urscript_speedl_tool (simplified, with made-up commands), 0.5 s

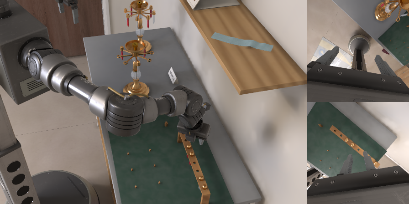R 177 1066 953, 19 94 28, 90 -5 -43, 33. L -367 847 1495, 0 100 0, 65 0 -76, 110. Base. Camera 1312, 1 68 74, 100 -1 0

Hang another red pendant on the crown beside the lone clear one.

right: speedl(in_tool([-0.034, -0.022, 0.067, 0.07, 0.02, 0.03]), a=5)
right: rq_move(180)
left: speedl(in_tool([0.000, 0.000, 0.000, 0.00, 0.00, 0.00]), a=5)
left: rq_move(0)
set_base([0.000, 0.000, 0.000])
